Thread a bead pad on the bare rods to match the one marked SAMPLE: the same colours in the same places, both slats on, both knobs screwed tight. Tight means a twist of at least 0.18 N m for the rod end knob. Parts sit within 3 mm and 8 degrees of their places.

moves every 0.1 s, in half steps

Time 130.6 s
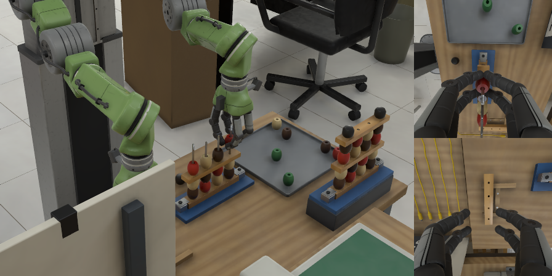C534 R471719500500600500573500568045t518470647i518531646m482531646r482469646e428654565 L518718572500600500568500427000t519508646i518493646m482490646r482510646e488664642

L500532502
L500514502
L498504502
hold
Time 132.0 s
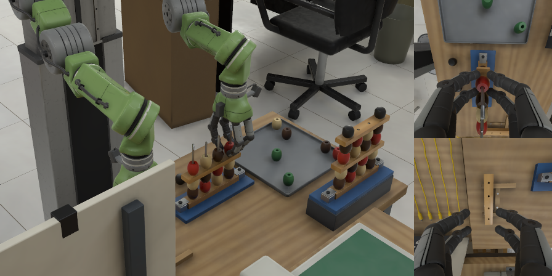C534 R470719500500600500573500568045t518470647i518531646m482531646r482469646e428654565 L518721572500600500568500427014t519515646i518486646m482483646r482517646e488666643

Li500496501m500498501
hold
hold
L500494502i500499500
L500484502
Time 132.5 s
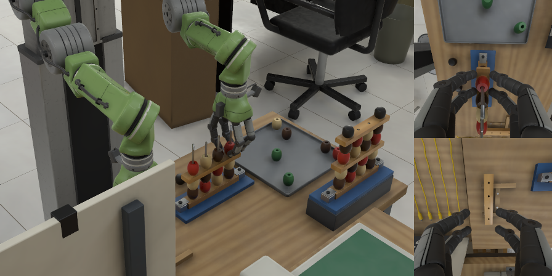C534 R471719500500600500573500568045t518470647i518531646m482531646r482469646e428654565 L519720572500600500568500427021t519519646i518481647m482481647r482519646e488666643

L498472502
L498450502
L501430506
L511426518500496502500
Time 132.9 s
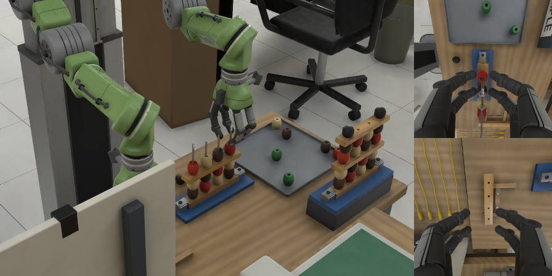C534 R471719500500600500573500568045t518470647i518531646m482531646r482469646e428654565 L519710572500600499568499427022t519519646i518481647m482481647r482519646e488662643

L527442536502492502500
L542482558502486500500
L553522572500480500500
L558542579500476502500
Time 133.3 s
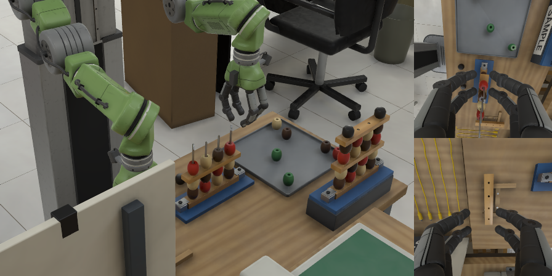C534 R470719500500600500573500568045t518470647i518531646m482531646r482469646e428654565 L527706583500600500575500434022t519519646i518481647m482481647r482519646e488661648

L558542577500476500500
L558544577502474500500
L556544578502472500500
L558544577502472498500
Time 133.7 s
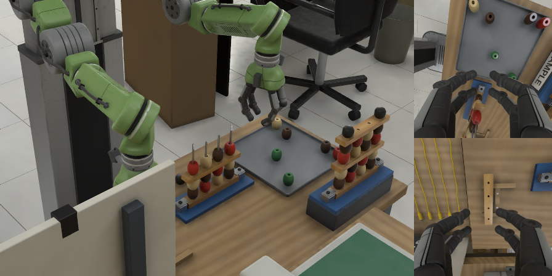C534 R471719501500600500573500568045t518470647i518531646m482531646r482469646e428654565 L539716599499600500586501450022t519519646i518481647m482481647r482519646e488665655

L558542577500472498500
L558542577500474498500
L556544576502474498500
L551546570502476498500
